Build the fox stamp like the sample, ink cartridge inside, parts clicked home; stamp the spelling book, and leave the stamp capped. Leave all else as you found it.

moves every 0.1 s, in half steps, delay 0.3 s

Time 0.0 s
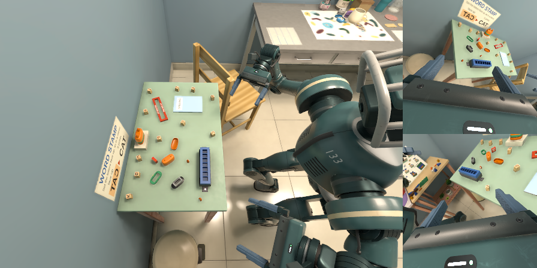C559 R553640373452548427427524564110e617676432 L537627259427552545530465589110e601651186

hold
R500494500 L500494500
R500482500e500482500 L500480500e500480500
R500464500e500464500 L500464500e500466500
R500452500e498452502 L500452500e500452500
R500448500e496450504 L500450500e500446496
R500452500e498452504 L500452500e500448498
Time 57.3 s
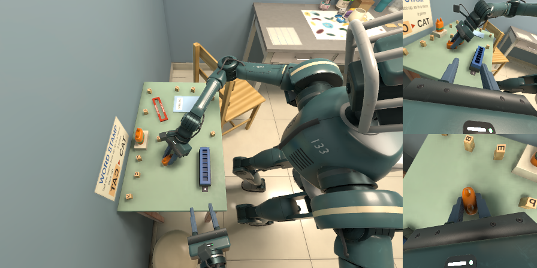C559 R474680322453580462437501578028e538629407 L509650272480527594598500521048e586635185

R526454519500468500500
R528462521500466498500
R530470521500464500500
R530478521500464500500
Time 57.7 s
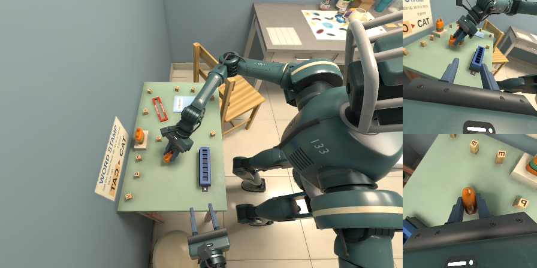C559 R478672324459580456427500568028e541624413 L509650272480527594598500521048e586635185

R531486523500464500500
R531494523500464500500
R531500523500464500500
R531502523500466498500
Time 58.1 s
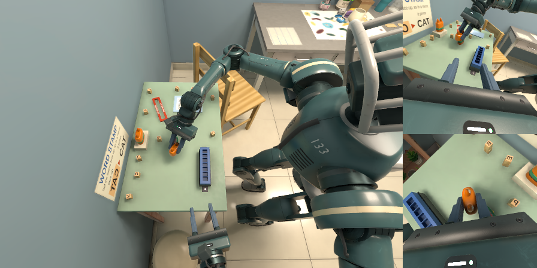C559 R484666329470580447413500550028e544622418 L509650272480527594598500521048e586635185

R526508521500470498500
R522512516500476500500
R514514510500484500500
R506508506500492500500
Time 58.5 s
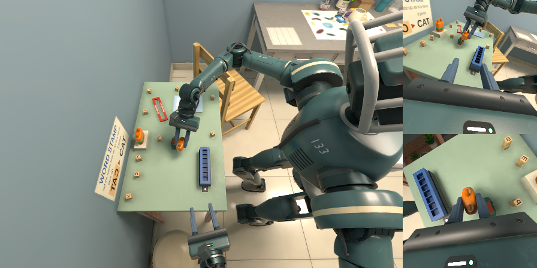C559 R491665334487579441403501523028e548624423 L509650272480527594598500521048e586635185

R502504502
hold
hold
hold
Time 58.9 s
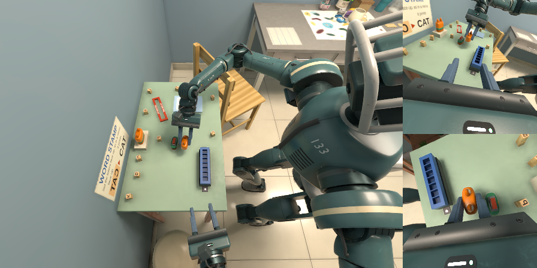C559 R493668336493579439401501513028e549625424 L509650272480527594598500521048e586635185

R492500502502500502500
R484500506504500504500e494490496
R468500513508498508500e490486492
R454500519510496512500
R452500519510498512500
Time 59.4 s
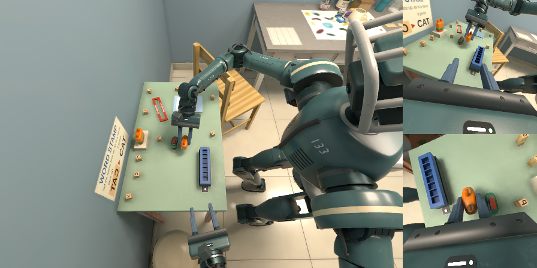C559 R492668336492580440401500513028e549625424 L509650272480527594598500521048e586635185

R460502515508498510500
R476508509506498508500
R490514504
R498516502
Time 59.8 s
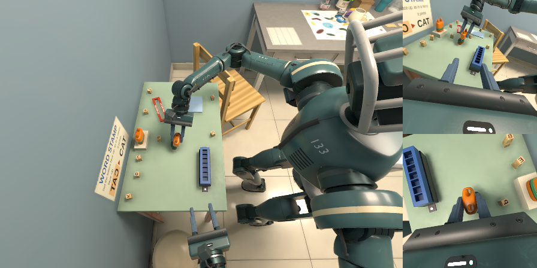C559 R483668340487583446401491510028e546623420 L509650272480527594598500521048e586635185

R500514500
R500510500
R500506500
R498504502
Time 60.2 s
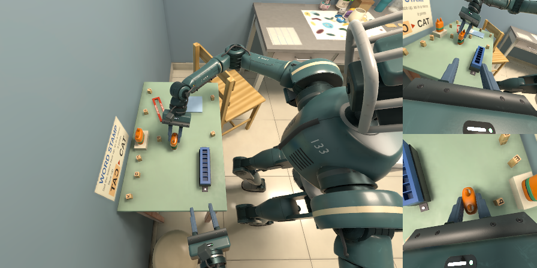C559 R481671341485583447401489510028e546624420 L509650272480527594598500521048e586635185

R496502506
R498502504
R500504502498500496500
R500506500494500490500
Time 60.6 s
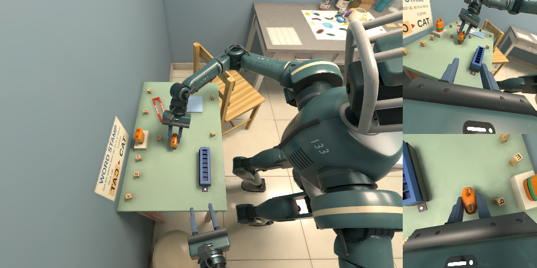C559 R481672341485583447401489510028e546624420 L509650272480527594598500521048e586635185

R500508498490500486500
R502508498490500486500
R502508498492500490500
R502508498496500494500
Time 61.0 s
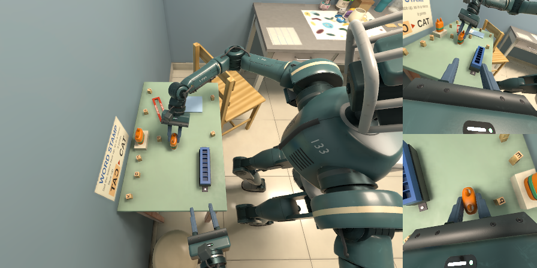C559 R481672341490582443401494510028e545626419 L509650272480527594598500521048e586635185

hold
hold
R504518500502500496500
R504528500504500496500
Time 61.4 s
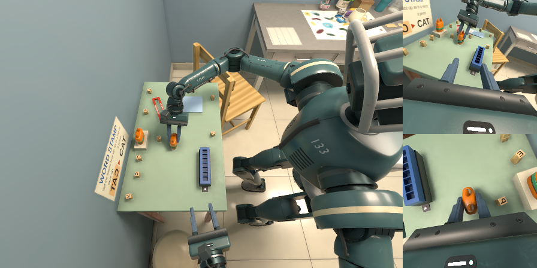C559 R481672341493580440401499510028e545627419 L509650272480527594598500521048e586635185

R506540500506500496500
R506548500
R506554500508498494500
R506554500
R506546500
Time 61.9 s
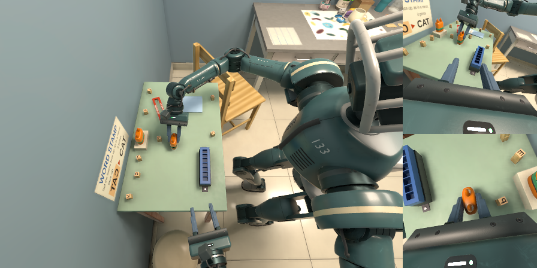C559 R481672341492580440401499511028e545627418 L509650272480527594598500520048e586635185

hold
hold
hold
Le496484496
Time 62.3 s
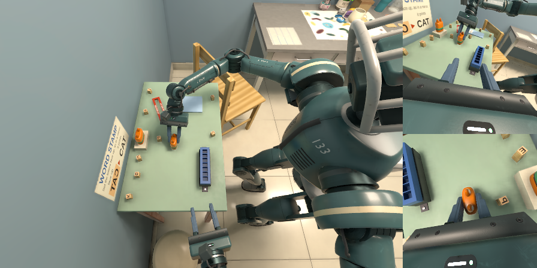C559 R481674341493580440401499511028e545628418 L509650272480527594598500521048e586635185

Le492466492
Le492464492
Le494472494
Le494474496
Le496476496
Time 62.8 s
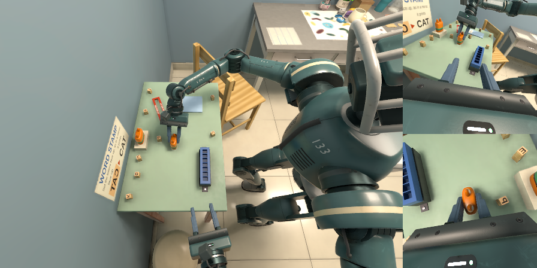C559 R481674341493580440401499510028e545628418 L509650273480527594598500520048e585630184

hold
hold
L496502500
hold
